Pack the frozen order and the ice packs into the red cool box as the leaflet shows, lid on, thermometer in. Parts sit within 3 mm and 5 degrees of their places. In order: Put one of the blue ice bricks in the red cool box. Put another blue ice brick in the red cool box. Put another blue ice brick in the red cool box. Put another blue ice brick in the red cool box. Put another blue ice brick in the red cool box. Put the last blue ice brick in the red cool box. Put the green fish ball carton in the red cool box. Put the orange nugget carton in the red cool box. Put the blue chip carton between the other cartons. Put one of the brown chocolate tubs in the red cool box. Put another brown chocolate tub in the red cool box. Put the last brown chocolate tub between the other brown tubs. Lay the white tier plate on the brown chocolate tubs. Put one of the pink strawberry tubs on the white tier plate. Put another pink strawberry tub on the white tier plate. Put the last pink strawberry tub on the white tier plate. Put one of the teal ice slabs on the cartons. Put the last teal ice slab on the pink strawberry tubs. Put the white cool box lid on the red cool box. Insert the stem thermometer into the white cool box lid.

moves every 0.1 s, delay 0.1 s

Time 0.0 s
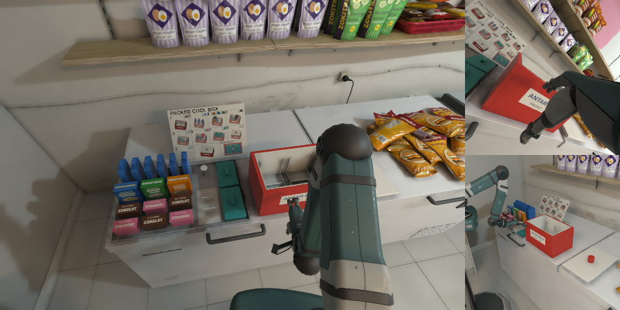C547 R555696350503588548514452587096t515488623i521606624m504606625e557580328 E509547

hold
Rm500498500
Ri498500500m500481499
Ri496500500m500456485
Ri495500500m501444462
Rm502458456
Ri498500500m502481468
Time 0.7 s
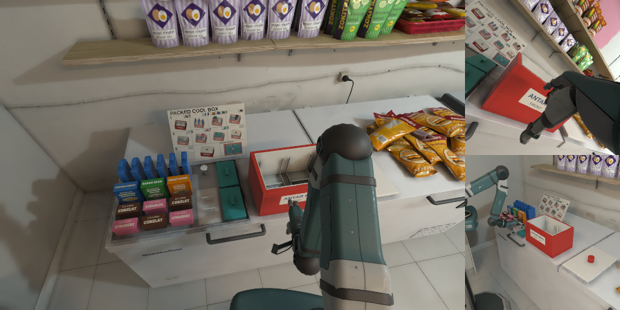C547 R555696350503588548514452587077t515488623i517605624m505553600e557580328 E509547

Rm501496486
Rm501499494
Rt500501500i499499500m500500495
R505500501500501500500t500511501i499489501
R514499503499504500500t500514501
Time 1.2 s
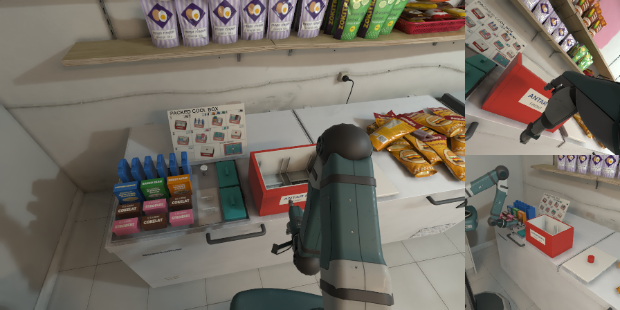C547 R556696350503588548514452587070t515489623i515604624m506544575e557580328 E509547

R526499506498507500500t500515501i500486501
R538498508497510500500t500513500i500488500
R546497507496512501500t500505501i501493501
R550496505496513501500t500515500i501485500m500500497
R551495502496513501500t500505500i500496500m500500499
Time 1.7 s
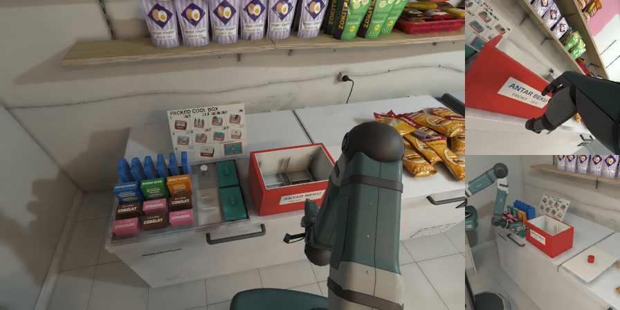C547 R573696353510590542529457585043t515507625i515586626m506544574e567575323 E509547

R552493499496513501500t500513499i500488499m500500498
R552492495496513501500t500496500i500505500m500500502
R552491491496512501500t500495500
R551490488496512501500
R550489485496512501500
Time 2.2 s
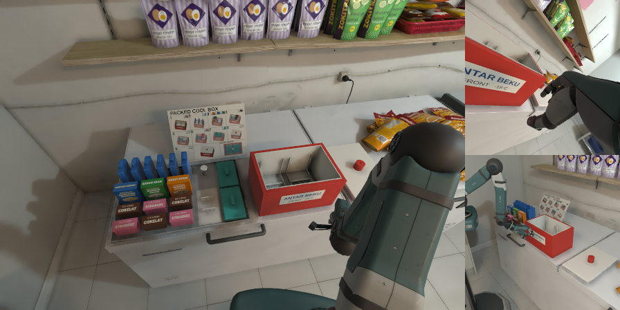C547 R600692351516593533550463579036t515512625i516582626m506544574e580566311 E509547

R548488481496512502500
R547488478497512502500
R546487475497512502500
R545486473497512502500
R543486470497512502500
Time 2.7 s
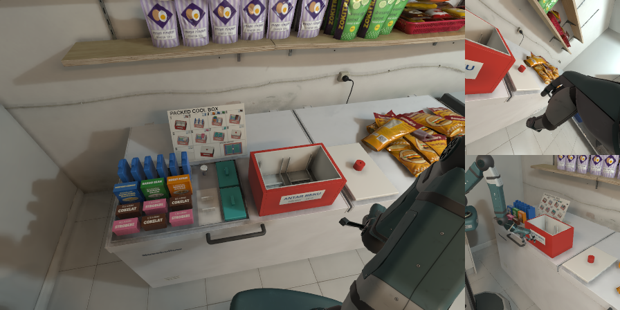C547 R625686340519595523568470568038t515510625i516583626m506544574e588558297 E509547

R540485467497512502500
R537485465497512502500
R536484463497512502500
R533484460497511503500
R531483458497511503500
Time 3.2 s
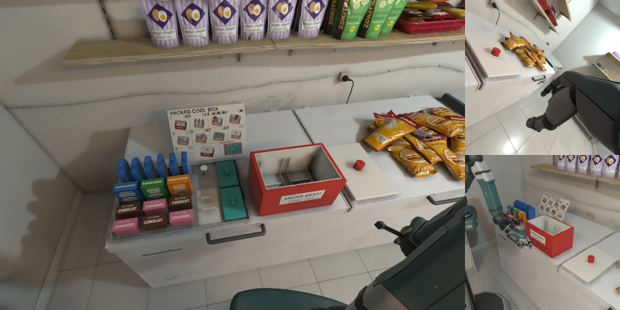C547 R645677322518597514582477552038t515510625i516583626m506544574e590550282 E509547

R528482457498512503500
R525482455498512503500
R522483454498511503500
R519482453498511503500
R516482451498511503500
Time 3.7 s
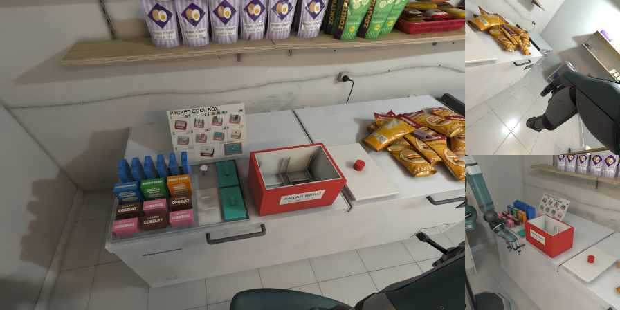C547 R658668299515599507593484534038t515510625i516583626m506544574e587544268 E509547

R513482450498511503500
R510481450498512503500
R507481449499512503500
R504481449499512504500
R501481449499511504500
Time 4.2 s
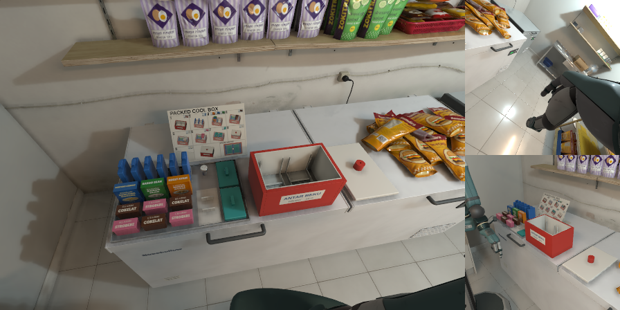C547 R662658274510599503599490514038t515510625i516583626m506544574e579538257 E509547

R497481449499511504500
R494481449499512504500
R491482451499511504500
R490482453499511503500
R491485461499509503500
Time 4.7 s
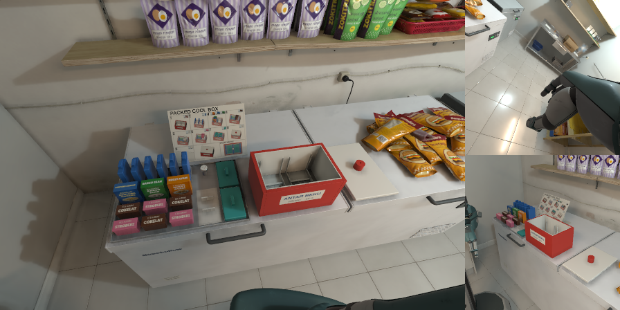C547 R659648249503600501600497493038t515510625i516583626m506544574e568535251 E509547

R492490471499506502500
R495494482499504501500
hold
hold
hold
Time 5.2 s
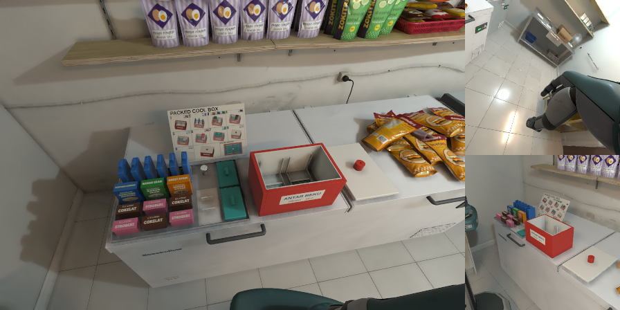C547 R656644238500600500599500484038t515510625i516583626m506544574e562533249 E509547

hold
R500502500
R500508500e501508500
R500516500e500517500
R500523500e501522500
R500527500500500500500e505523499
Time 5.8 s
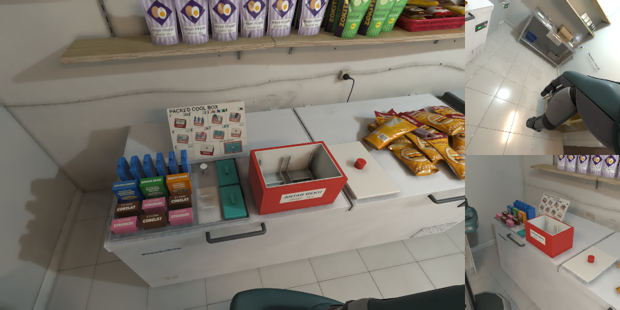C547 R656645238500600500599500484038t515510625i516583626m506544574e562532249 E509547

R500524500e503522500
R501522500e501521500
R500519500e499521500
R500520500e500521500
R500521500e500521500
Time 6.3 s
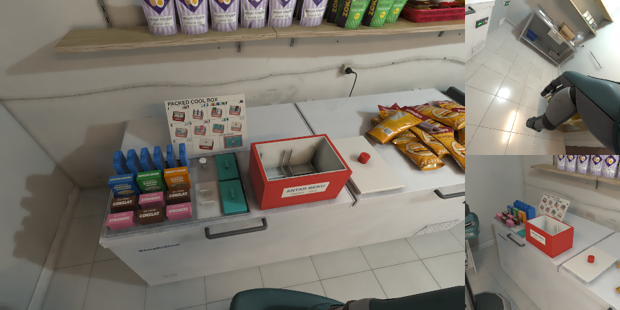C547 R656646238500600500599500484038t515510625i516583626m506544574e563533249 E509547

R500521500e500521500
R500516500e496520501
R500508500e494515501
hold
hold
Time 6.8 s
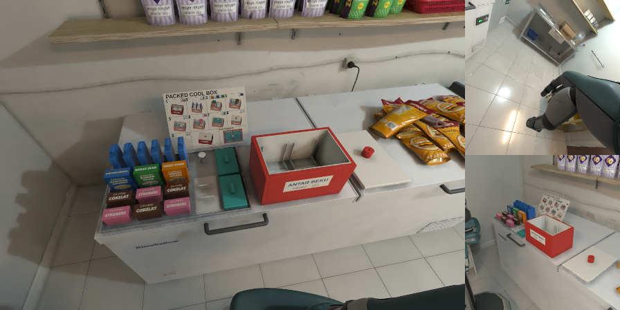C547 R657644238500600500599500484038t515510625i516583626m506544574e562533249 E509547

R500501500
hold
hold
B500500502
B501500506
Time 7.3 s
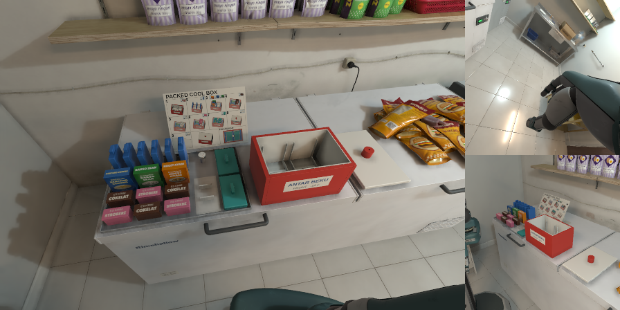C547 R657644238500600500599500484038t515510625i516583626m506544574e562533249 E509547

B502500512
B503500518
B504500524
R500500501 B505500530
B505500536
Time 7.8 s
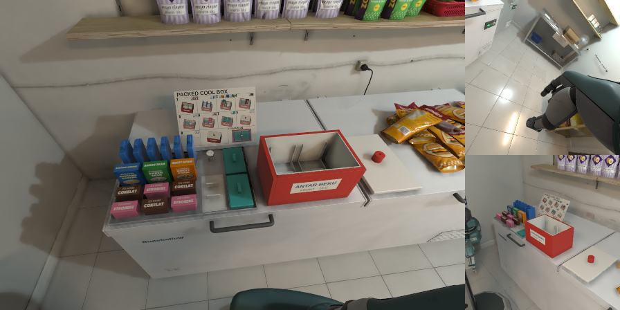C547 R656644238500600500599500484038t515510625i516583626m506544574e562533249 E509547

B506500541
B507500546
B508500551
B509500556
B510501560
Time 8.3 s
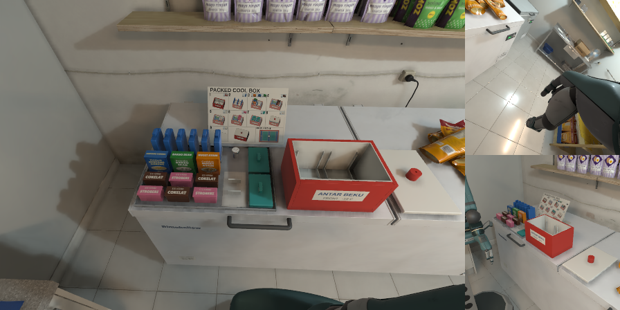C547 R656644238500600500599500484038t515510625i516583626m506544574e562533249 E509547

B510501564
R500500501 B511501568
B511501571
B512501575
B512501578
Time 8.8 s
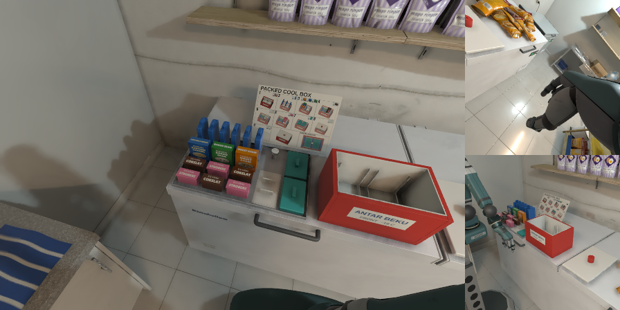C547 R656644238500600500599500484038t515510625i516583626m506544574e562533248 E509547

B513501580
B513501582
B513501583
B513501585
B514501586
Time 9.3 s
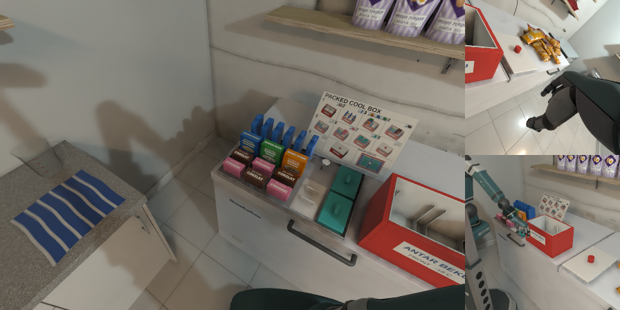C547 R656644238500600500599500484038t515510625i516583626m506544574e562533248 E509547

B514501587
B514501586
B513501586
B513501585
B513501584
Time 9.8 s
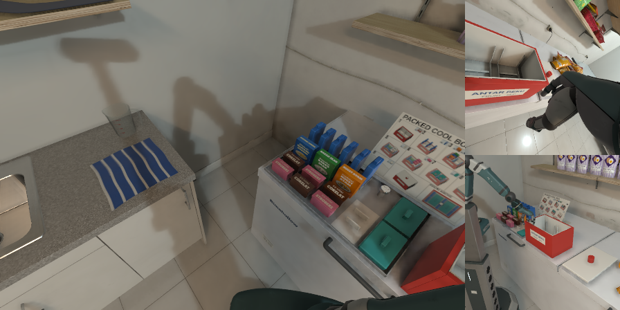C547 R656644238500600500599500484038t515510625i516583626m506544574e562533248 E509547

R500500501 B513501582
B513501581
B513501578
B512501575
B511501572
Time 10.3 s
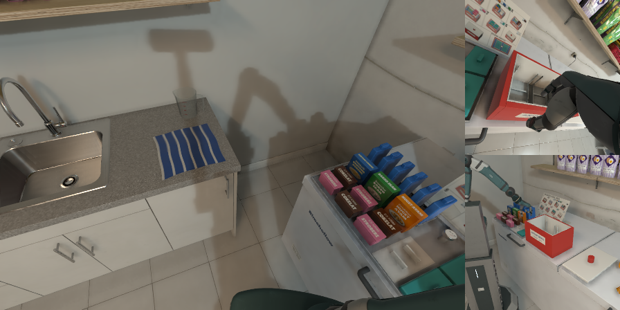C547 R656644238500600500599500484038t515510625i516583626m506544574e562533248 E509547

B511501568
B510501564
B509501560
R500500500 B509501555
B508501550
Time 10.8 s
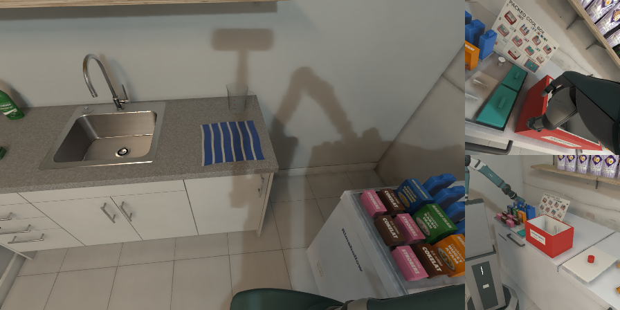C547 R656644238500600500599500484038t515510625i516583626m506544574e562533249 E509547

B507501545
R500500500 B506501541
B506501535
B505501529
R500500500 B504501524
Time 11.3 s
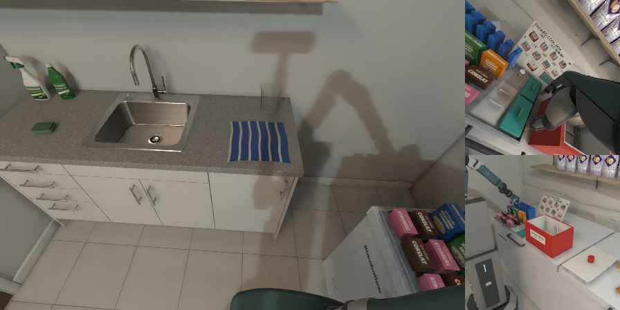C547 R657644238500600500599500484038t515510625i516583626m506544574e562533249 E509547

B502501518
R500500499 B501501512
B501500506
B506501502
B518500500
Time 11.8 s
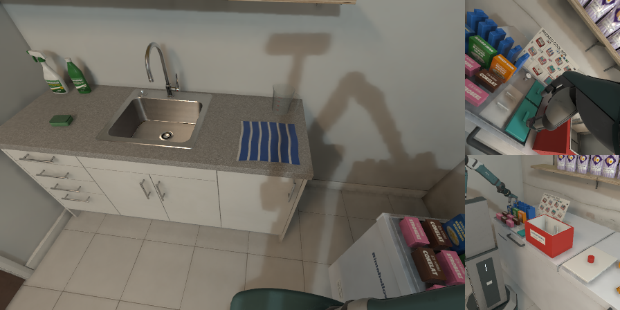C547 R657644238500600500599500484038t515510625i516583626m506544574e562533249 E509547

B533500498
B545500495
B550500496
B548500496
B537500496
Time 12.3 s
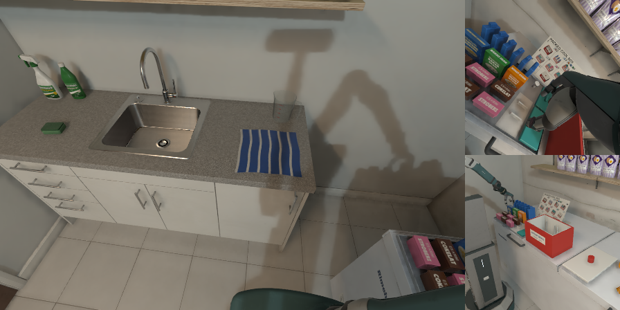C547 R656644238500600500599500484038t515510625i516583626m506544574e562533246 E509547

B521500496
hold
hold
hold
hold
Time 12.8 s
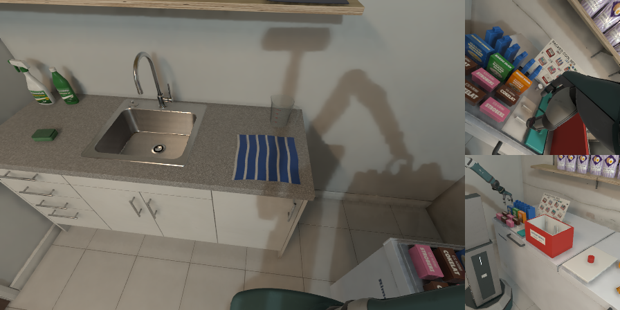C547 R657644238500600500599500484038t515510625i516583626m506544574e562533250 E509547

hold
hold
hold
hold
E499500
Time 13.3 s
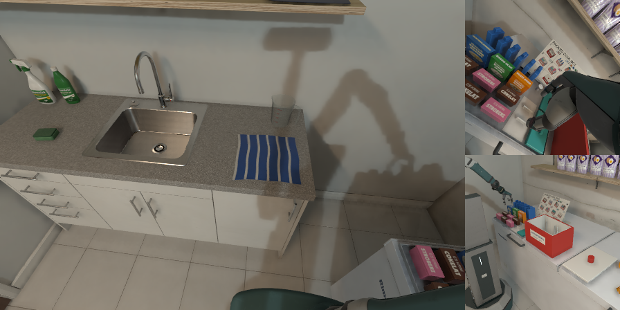C547 R657644238500600500599500484038t515510625i516583626m506544574e562533249 E509547

E487500
E465500
E436501
E406501
E379501
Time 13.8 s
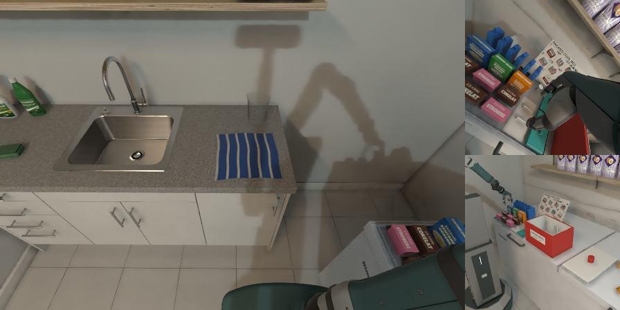C547 R653644264500600500600500501038t515510625i516583626m506544574e558533259 E499547

E357501
E342501
E334501
E335502
E342502
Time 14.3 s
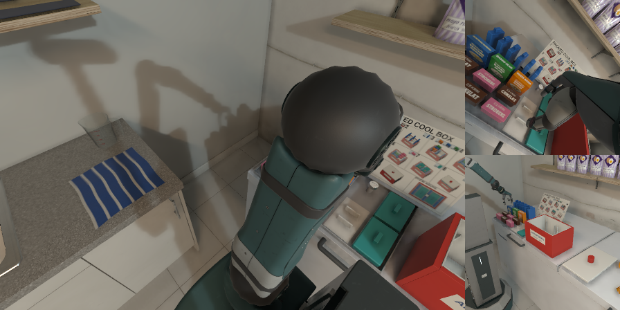C548 R582644363500600500569500572038t515510625i516583626m506544574e519533292 E454548

E358501
E380501
E407501
E439501
hold
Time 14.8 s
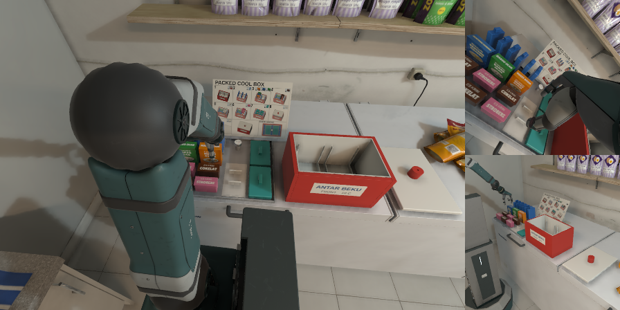C548 R478644384500600500508500600038t515510625i516583626m506544574e475533289 E414548

hold
hold
hold
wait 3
B505500500
B517500503
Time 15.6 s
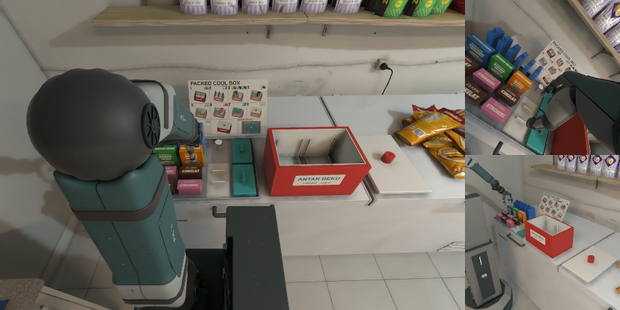C548 R467644382500600500501500600038t515510625i516583626m506544574e470533287 E410548

B530500505
B536500505
B531500504
B516500502
hold
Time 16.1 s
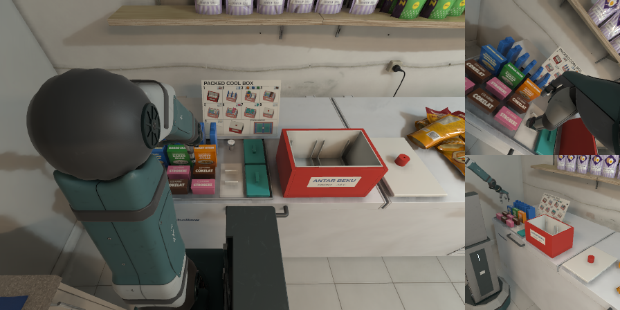C548 R468644382500600500501500600038t515510625i516583626m506544574e472533287 E410548

hold
hold
hold
hold
hold
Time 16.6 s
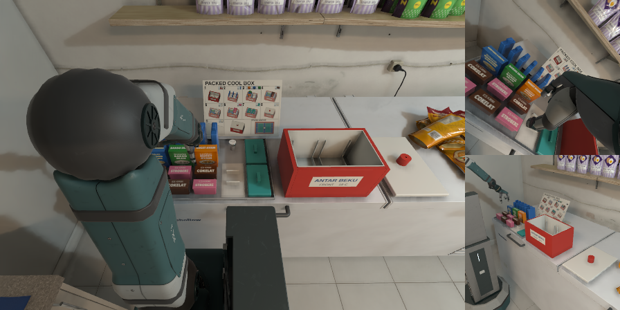C548 R467644382500600500501500600038t515510625i516583626m506544574e471533287 E410548

hold
hold
hold
R501501508
R503503517
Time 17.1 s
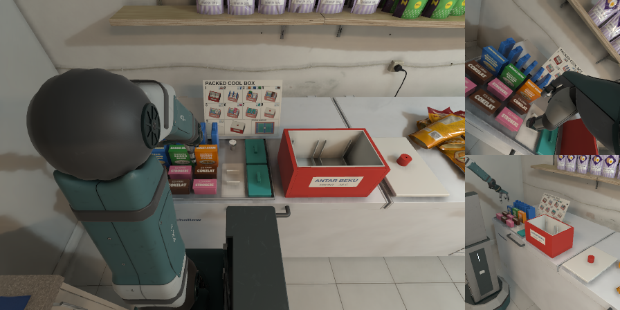C548 R467644382500600500501500600038t515510625i516583626m506544574e470533287 E410548

R504506529500500499500
R506507539
R507508545500500499500
R507508548
R508509548501500499500
